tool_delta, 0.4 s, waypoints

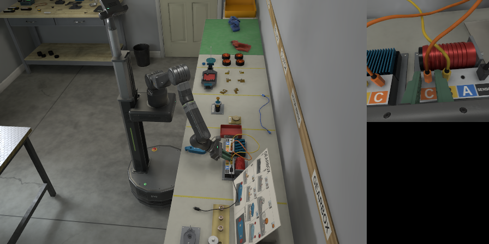R 204 1292 1244, 82 57 -11, -13 -1 -99, 21. Base. Camera 1350, -3 63 78, 100 5 0

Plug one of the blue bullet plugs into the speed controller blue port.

R520500424500500500500 B500500500
